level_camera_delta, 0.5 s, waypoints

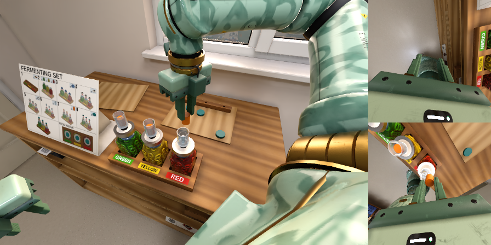R 5 249 286, 0 100 0, 76 0 65, 22. L -321 351 70, -12 98 12, 70 0 71, 40. Base. Head -40 45. Camera 519, 0 71 71, 100 0 0

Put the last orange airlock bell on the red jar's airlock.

R492515485499500500496 L500500500 B500500500
